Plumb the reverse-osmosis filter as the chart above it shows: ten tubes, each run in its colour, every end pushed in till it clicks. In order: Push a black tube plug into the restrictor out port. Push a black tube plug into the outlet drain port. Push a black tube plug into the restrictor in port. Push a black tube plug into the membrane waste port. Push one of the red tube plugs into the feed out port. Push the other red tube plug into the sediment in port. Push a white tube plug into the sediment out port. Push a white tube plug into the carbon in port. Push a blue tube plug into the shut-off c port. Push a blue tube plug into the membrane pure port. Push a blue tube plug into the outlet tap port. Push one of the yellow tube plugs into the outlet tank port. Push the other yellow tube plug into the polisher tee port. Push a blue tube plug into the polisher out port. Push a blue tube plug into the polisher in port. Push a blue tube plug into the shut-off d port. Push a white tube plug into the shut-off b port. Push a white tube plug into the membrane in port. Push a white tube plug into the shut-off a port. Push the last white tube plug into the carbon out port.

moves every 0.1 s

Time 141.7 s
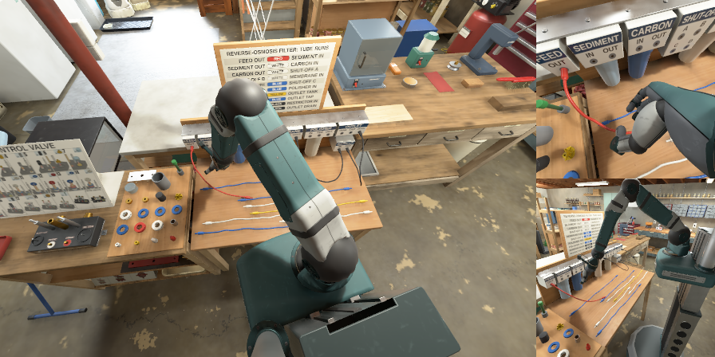C558 R439693385434574487542550575020t517522607i517571607m506544574e489562335 E482558

R540537495516472489500
R540537494516472488500
R539536494516473486500
R538535495515474486500
R537534495515475485500
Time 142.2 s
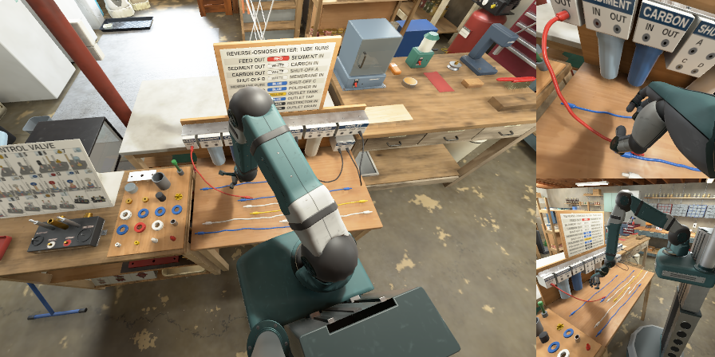C558 R460712381461591484506520598020t517522607i517571607m506544574e492574345 E482558

R534531495514477486500
R530527495512480487500
R525523495510484489500
R520519496508487491500
R517516497506492494500
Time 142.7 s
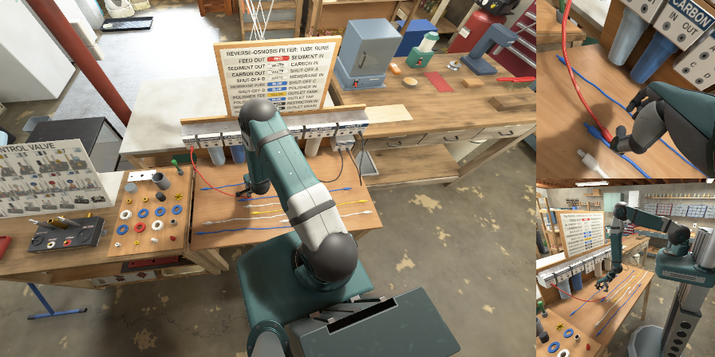C558 R475726379485599494475502597020t517522607i517571607m506544574e495586352 E482558

R514513498503497497500
R509508499501499498500
R505504500
hold
hold
